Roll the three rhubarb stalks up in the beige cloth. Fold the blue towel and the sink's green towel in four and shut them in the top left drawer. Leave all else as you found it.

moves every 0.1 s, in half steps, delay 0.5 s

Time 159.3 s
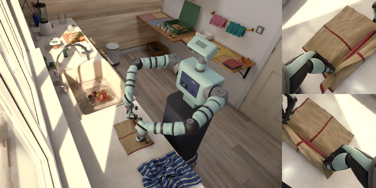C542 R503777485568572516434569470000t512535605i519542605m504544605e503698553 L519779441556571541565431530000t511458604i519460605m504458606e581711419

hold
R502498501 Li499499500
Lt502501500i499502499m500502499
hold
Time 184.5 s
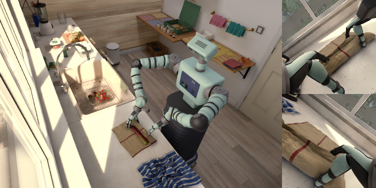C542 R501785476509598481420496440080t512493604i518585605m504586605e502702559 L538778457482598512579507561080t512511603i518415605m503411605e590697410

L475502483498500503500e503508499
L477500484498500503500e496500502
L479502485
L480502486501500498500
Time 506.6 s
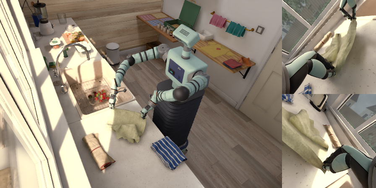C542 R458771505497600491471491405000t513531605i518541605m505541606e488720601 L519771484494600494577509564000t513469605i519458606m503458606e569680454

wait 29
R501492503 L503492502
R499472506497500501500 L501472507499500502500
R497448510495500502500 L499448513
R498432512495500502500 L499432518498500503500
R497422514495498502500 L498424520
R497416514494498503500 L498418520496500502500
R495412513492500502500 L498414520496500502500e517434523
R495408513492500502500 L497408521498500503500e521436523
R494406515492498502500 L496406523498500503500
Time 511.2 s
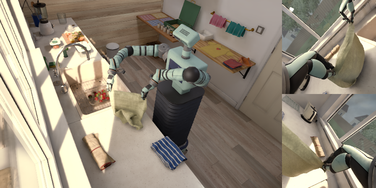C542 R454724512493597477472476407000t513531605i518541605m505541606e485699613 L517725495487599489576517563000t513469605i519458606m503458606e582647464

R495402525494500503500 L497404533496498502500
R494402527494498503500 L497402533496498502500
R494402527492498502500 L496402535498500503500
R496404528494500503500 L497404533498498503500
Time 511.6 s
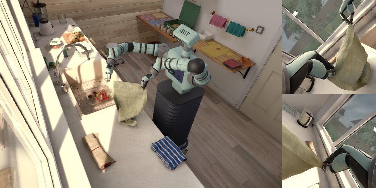C542 R452705516492596472473471408000t513531605i518541605m505541606e485691615 L515705501486598487575519563000t513469605i519458606m503458606e588638470

R497408526495500502500 L498410531498498503500
R498412524495500502500 L498414531498498503500
R497420521494500503500e512460495 L499420530498498503500
R498426520495500502500 L501424526498500503500
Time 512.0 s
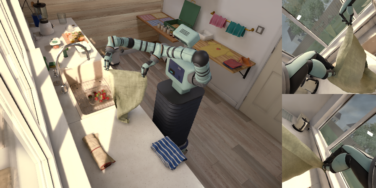C542 R451683521491594466475465410000t513531605i518541605m505541606e486683616 L514683508484598485574522563000t513469605i519458606m503458606e592631479

R499434518495500502500 L501434523498500503500e486498520
R501446514 L500446516e480504514
R501468507 L501468507e488502509
R503488499 L503490502499500502500
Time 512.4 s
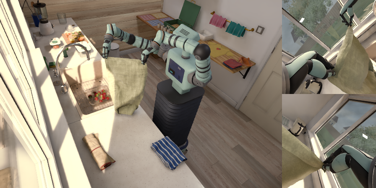C542 R449664527490592462476461411000t513531605i518541605m505541606e488674616 L512664515482597484573524564000t513469605i519458606m503458606e594626488

R504496498499500502500
hold
R504496500
hold
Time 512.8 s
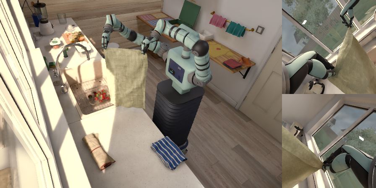C542 R448651531489591459476458413000t513531605i518541605m505541606e490668613 L512651520481597483572526564000t513469605i519458606m503458606e592626492

hold
L505498496
R505496496
L506498497
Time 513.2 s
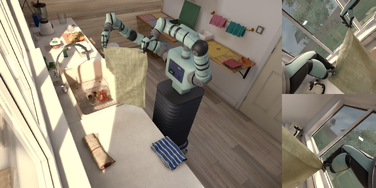C542 R448651531489590459476457413000t513531605i518541605m505541606e490668614 L512651520480596482572526564000t513469605i519458606m503458606e592626492

R505496498
hold
hold
hold
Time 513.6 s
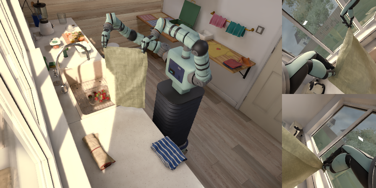C542 R448651531489590459476457413000t513531605i518541605m505541606e490668613 L512651520480596482572526564000t513469605i519458606m503458606e592626492

hold
hold
B500499503
B498496512
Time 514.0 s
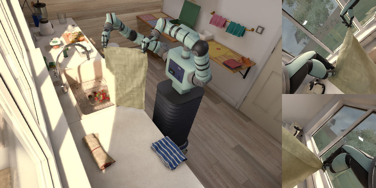C542 R448651530489590459476457413000t513531605i518541605m505541606e490668613 L512651520480596482572526564000t513469605i519458606m503458606e592626491

B494491524
B491486537
B490481548
B488478557
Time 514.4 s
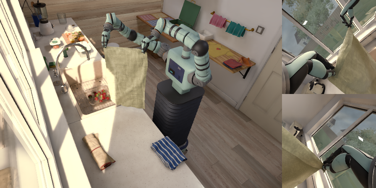C542 R448651530489590459476457413000t513531605i518541605m505541606e490668613 L512651520480596482572526564000t513469605i519458606m503458606e592626492

B486475564
B485473570
B485472573
B485471574
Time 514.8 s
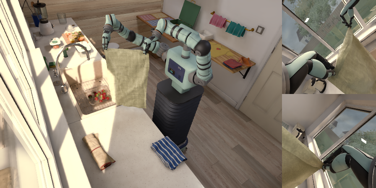C542 R452651522492590458484457411000t513531605i518541605m505541606e486668608 L517651517482597481566526570000t513469605i519458606m503458606e601626498

B485472573
B485473569
B487476562
B489479553
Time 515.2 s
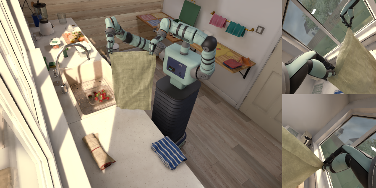C542 R463651507501590457503457410000t513531605i518541605m505541606e479668597 L527651515486596478550526582000t512469605i519458606m503458606e614626513

B490483544
B492487533
B496492521
hold
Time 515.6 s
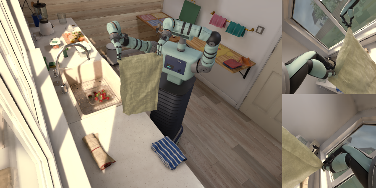C542 R478651493511590459522457412000t513531605i518541605m505541606e474668584 L539651515492596475531526591000t512469605i519458606m503458606e624626531

hold
hold
hold
hold
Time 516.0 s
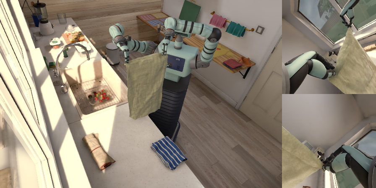C542 R488651487516590460533457416000t513531605i518541605m505541606e473668577 L545651516495596474520526594000t512469605i519458606m503458606e627626541

hold
hold
R496498506 L496498506
R491498508 L491498508
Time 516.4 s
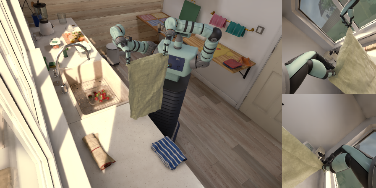C542 R489651485516590460534457416000t513531605i518541605m505541606e472668577 L546651515495597474519526595000t512469605i519458606m503458606e627626541

R485498511 L486498513
R482496514 L481498517502500499500
R480496515 L478498520
R479496518501502502500 L478498520501498502500
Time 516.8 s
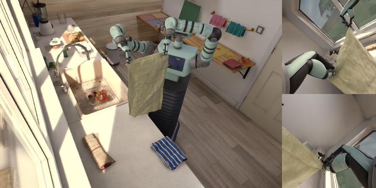C542 R488651486516590460533457416000t513531605i518541605m505541606e472668578 L546651516495596474519526595000t512469605i519458606m503458606e626626541

R479496518 L478498519501498502500e470506502
R479496518 L478496519502500499500e465512495
R477496517502500499500 L478498519e466510502
R475498517 L476500519
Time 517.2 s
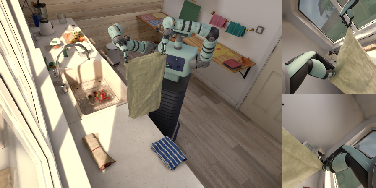C542 R484651488516590460533457416000t513531605i518541605m505541606e470669580 L541651518496597475519525595000t512469605i519458606m503458606e621625544

R475496517 L475498522501500502500
R476496519501502502500 L475498524503498501500
R476496521 L475496524e463512510
R478496519 L475498522e461518502
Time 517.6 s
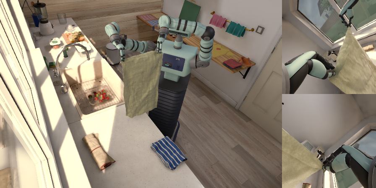C542 R478651492515591460533458416000t513531605i518541605m505541606e469669582 L535651522496597476518524595000t512469605i519458606m503458606e614627545

R477498517 L476500519e465516504
R479498516 L477498517502500499500
R480496515 L479498518
R480496515501502502500 L482498519501500502500
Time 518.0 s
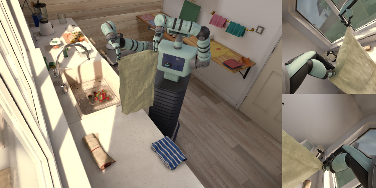C542 R472651496515591461532458415000t513531605i518541605m505541606e467669585 L529652527496597477517523596000t512469605i519458606m503458606e607628548

R483496516 L484496518501500502500e470516506
R487496515 L485496515e469518505
R487496510 L488498512e474514509
R489496509 L490498511e479510511
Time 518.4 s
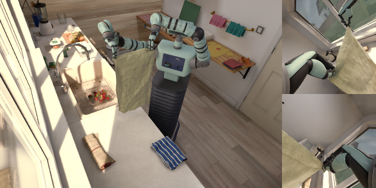C542 R466651499515591461532458415000t513531605i518541605m505541606e466669587 L522652531497598478517522596000t512469605i519458606m503458606e600631551

R496496506 L497498508500500500500
hold
L505498502
hold
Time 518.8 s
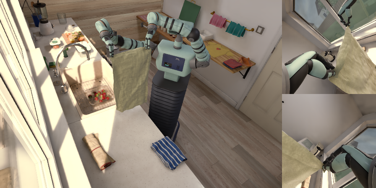C542 R462651502514591461532459414000t513531605i518541605m505541606e466669588 L517652534496598479517521596000t512469605i519458606m503458606e594634553

hold
hold
hold
hold
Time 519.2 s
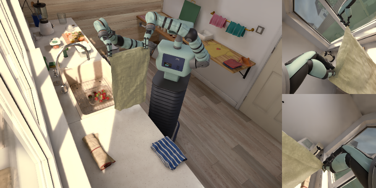C542 R460651503514591461532459415000t513531605i518541605m505541606e466669588 L516652535497598479517521596000t512469605i519458606m503458606e593634554

hold
hold
hold
hold
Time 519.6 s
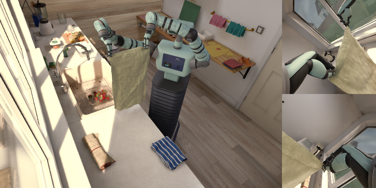C542 R460651503514591461532459414000t513531605i518541605m505541606e466669588 L516652535497598479517521596000t512469605i519458606m503458606e593635554

hold
hold
hold
hold
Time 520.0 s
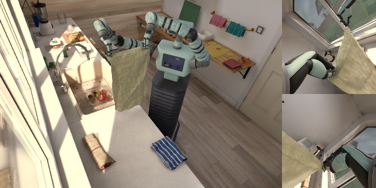C542 R460651503514591461532459414000t513531605i518541605m505541606e466669588 L516652535497598479517521596000t512469605i519458606m503458606e593634554

hold
hold
hold
hold
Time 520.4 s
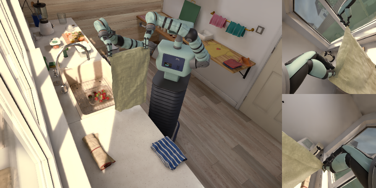C542 R460651503514591461532459414000t513531605i518541605m505541606e466669588 L516652535497598479517521596000t512469605i519458606m503458606e593635554

hold
hold
hold
hold
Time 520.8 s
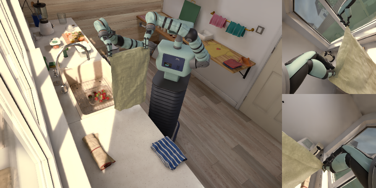C542 R460651503514591461532459414000t513531605i518541605m505541606e466669588 L516652535497598479517521596000t512469605i519458606m503458606e593635554

hold
hold
hold
hold
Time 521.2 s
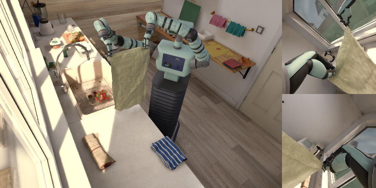C542 R460651503514591461532459414000t513531605i518541605m505541606e466669588 L516652535497598479517521596000t512469605i519458606m503458606e593635554

hold
hold
hold
hold
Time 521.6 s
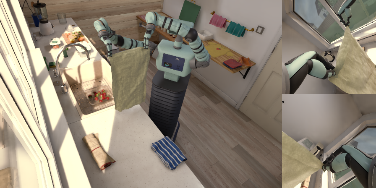C542 R460651503514591461532459414000t513531605i518541605m505541606e466669588 L516652535497598479517521596000t512469605i519458606m503458606e593635554

hold
hold
R504502498 L504502498
R503508497 L503506497
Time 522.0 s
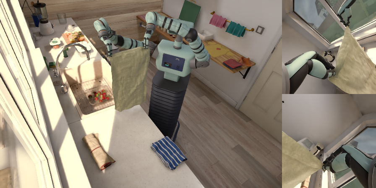C542 R460651503514591461532459414000t513531605i518541605m505541606e466669588 L516652535497598479517521596000t512469605i519458606m503458606e593635554

R502510495 L502510495
R502512495 L502512495
R502514495 L504512494
R504514494500500500500 L504512494
R506514493 L507512495
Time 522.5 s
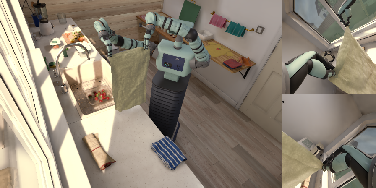C542 R460652502514591461532459414000t513531605i518541605m505541606e465670588 L516653535497598479517521596000t512469605i519458606m503458606e593635553

R506514493 L508514494
R508512494 L509514492
R509512492 L509512492
R510514489 L511512491
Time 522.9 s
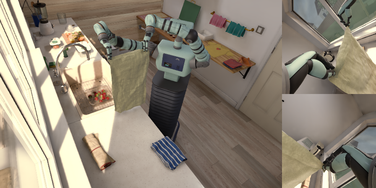C542 R460656501514591461531459414000t513531605i518541605m505541606e465672588 L515656533497598479517521596000t512469605i519458606m503458606e594635551

R512512488 L512512488
R512512488498502501500 L513514485
R513514485 L515514485
R514514483499502503500 L515514485
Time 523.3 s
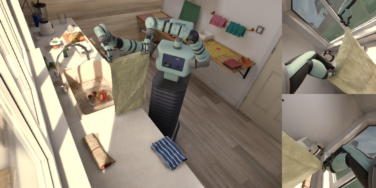C542 R461659499514591462531459414000t513531605i518541605m505541606e464674588 L516660531496598479517521596000t512469605i519458606m503458606e595635548

R516512482 L515514485
R516514482498502501500 L516514482
R514516483 L516514482
R514514483498502501500 L516516482
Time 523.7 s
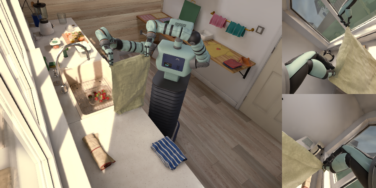C542 R463663495513591461531459414000t513531605i518541605m505541606e463677587 L518664527496598479517522596000t512469605i519458606m503458606e598635544

R516516482497502503500 L514518483
R516518482 L516518482
R516518482498502501500 L516518482
R515520480498502501500e501508493 L516520482498500501500
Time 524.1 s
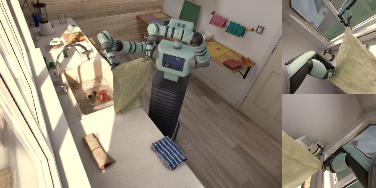C542 R465667491512591460530458414000t513531605i518541605m505541606e463679586 L521668523496598479517521596000t512469605i519458606m503458606e600636540

R515522480499502503500 L517522479
R517522479497502503500 L517524479
R517524479 L517524479
R517524479498504501500 L518524477e510518472
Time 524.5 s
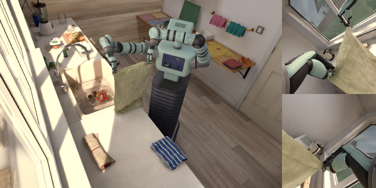C542 R468672487510590458529457414000t513531605i518541605m505541606e463681584 L523673519496598479517521596000t512469605i519458606m503458606e603637536

R519526479499504503500 L518524477e510520472
R518526477497504503500 L519526479
R518526477 L519526479
R519526479499502503500 L518526477
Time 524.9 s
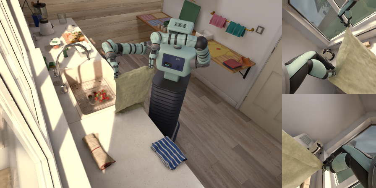C542 R471677482508590457529457415000t513531605i518541605m505541606e464684583 L526678514496597478517522596000t512469605i519458606m503458606e606639531

R518526477499504503500 L518526477
R518526477496504502500 L518528477498500501500
R518526477496504502500 L519528479
R516526478499504503500 L519526479
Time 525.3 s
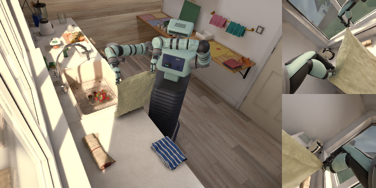C542 R474684476506590456527456414000t513531605i518541605m505541606e464687580 L530685508496597478517522596000t512469605i519458606m503458606e609642525

R519526479499504503500 L518526477
R519526479497504503500 L516526478
R516524478 L517524479
R517524479499502503500 L519524479
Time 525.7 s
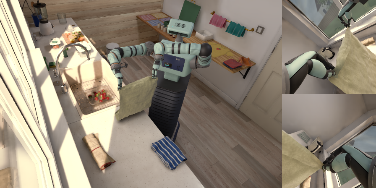C542 R477691470503589454525455414000t513531605i518541605m505541606e466690577 L533692503496597477517523596000t512469605i519458606m503458606e612645520

R517526479497504503500 L518526477
R518526477497504503500 L518526477498500501500
R518526477499504503500 L518526477
R520526476498504501500e516508482 L518528477
